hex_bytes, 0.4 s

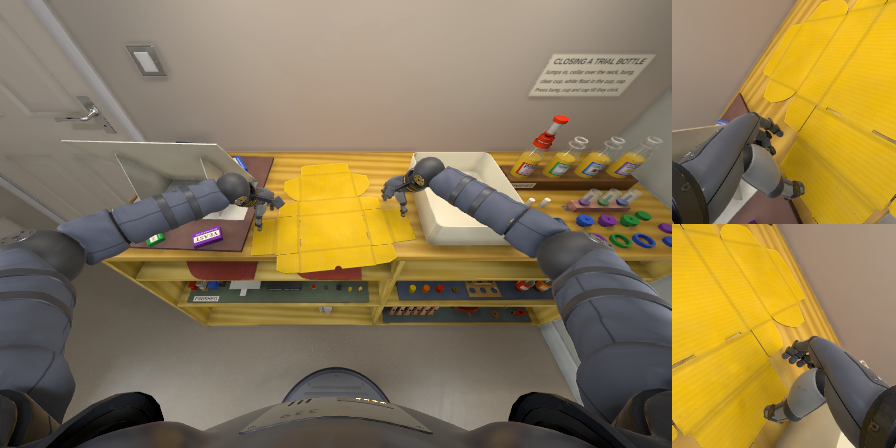R 196 569 533, 15 99 -3, -45 9 89, 78, tips 15 1 124, 21 94 126, 4 93 125, -12 94 122, -27 95 107. L -226 571 482, -14 99 -6, -22 -9 -97, 53, tips 15 0 124, 15 -93 125, 6 -43 74, -10 -40 66, -21 -39 60. Base. Head 0 52. Camera 1461, 0 78 62, 100 0 0

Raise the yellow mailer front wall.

88A6EB95780180284C2FA8008008008008008008008008008008008008008008008B788694581C7F5846728800800800800800800800800800800800800800800800800800800800800
